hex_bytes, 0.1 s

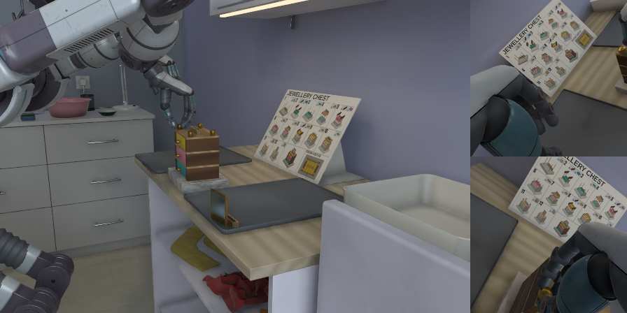R -179 205 1332, 4 100 -2, 94 -3 34, 7, tips 21 43 153, 34 73 155, 9 70 154. L -273 118 1597, 5 100 0, -100 5 8, 28, tips 22 -34 153, 34 -83 155, 9 -82 154. Base. Camera 388, 0 23 97, 100 0 0

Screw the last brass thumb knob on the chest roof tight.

8057FB80380C7EB9CAFFF80B8127F5800800800800800800800800800800800800C2D800800800800800800800800800800800800
